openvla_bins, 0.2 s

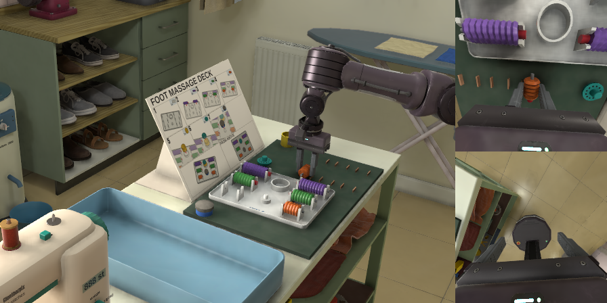R 723 -44 1891, -4 90 44, 100 0 10, 110. L 226 52 1879, -4 90 44, -86 -26 44, 30. Base. Camera 897, 5 -90 -44

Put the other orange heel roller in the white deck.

128 128 128 128 128 128 255 128 120 123 128 128 128 51 128 128 128
